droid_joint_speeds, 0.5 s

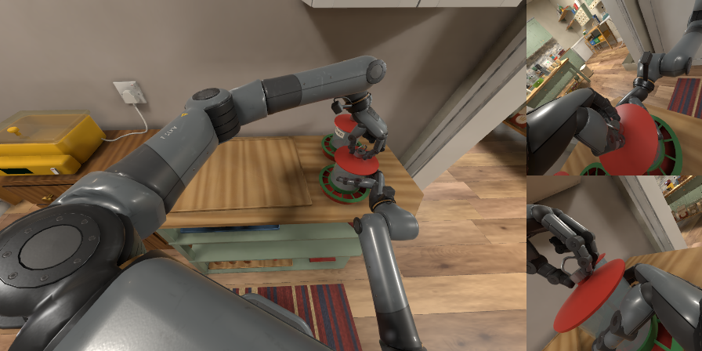R joints 2 12 -21 108 9 -28 84, 625 -73 852, 46 85 -26, 88 -48 0, 96, tips 17 -15 121, 29 107 123, 6 101 125, -17 100 122. L joints 83 30 -62 68 109 -71 -44, 622 -66 940, -1 0 -100, 9 100 0, 24, tips 17 -27 124, 25 -67 125, 6 -68 124, -13 -42 57. Torso joints 556. Base. Head 25 49. Camera 120 33 1312, 59 27 -76, 42 -91 0

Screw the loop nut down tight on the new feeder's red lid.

[0.00, 0.00, 0.00, 0.00, 0.00, 0.00, 0.00, 0.09, 0.000, 0.000, 0.000, 0.000, -0.002, 0.001, 0.000, 0.000, 0.000, 0.000, 0.000, 0.000, 0.06, 0.39, -0.40, 0.77, -0.61, 0.68, 1.64, 0.67, 0.000, 0.011, -0.001, 0.000, -0.009, 0.000, 0.000, -0.008, 0.000, 0.000, 0.000, 0.000, 0.001, 0.000, 0.000, 0.000, 0.00, 0.00]
